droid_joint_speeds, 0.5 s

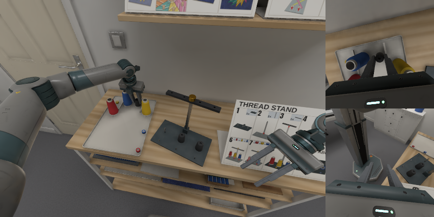R joints 96 80 -114 126 -47 65 -90, 332 -270 146, -35 69 -64, 89 45 0, 49. L joints 79 35 -87 80 74 -75 38, 752 233 51, 21 -3 -98, -15 -99 0, 33. Torso joints 739. Base. Head 6 45. Camera 137 7 626, 70 7 -71, 10 -99 0

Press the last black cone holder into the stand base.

[-0.01, 0.00, 0.00, -0.01, 0.00, 0.00, -0.01, 0.62, 0.02, 0.19, -0.01, 0.83, -0.09, -0.19, 0.62, 1.00, 0.002, 0.000, 0.000, 0.000, 0.00, 0.00]
